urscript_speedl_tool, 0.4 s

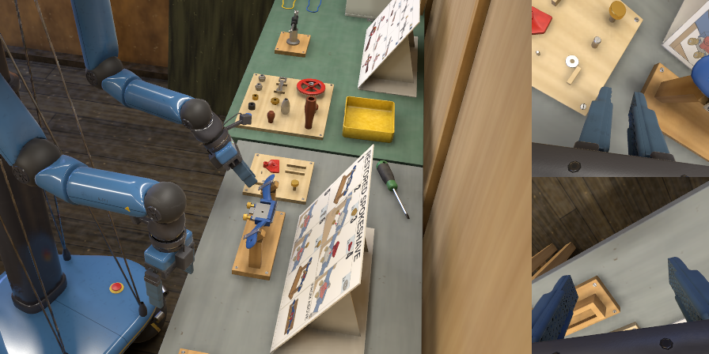R -147 1026 862, 0 100 0, 49 0 87, 94. L 4 1084 1264, 60 79 -12, 17 -27 -95, 21. Base. Camera 1157, 3 65 76, 100 -4 0

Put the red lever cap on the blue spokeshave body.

speedl(in_tool([0.000, 0.000, 0.000, 0.00, 0.00, 0.00]), a=5) # right
rq_move(0) # right
speedl(in_tool([0.074, -0.122, 0.030, 0.57, -0.48, -1.76]), a=5) # left
rq_move(199) # left
set_base([0.000, 0.000, 0.000])
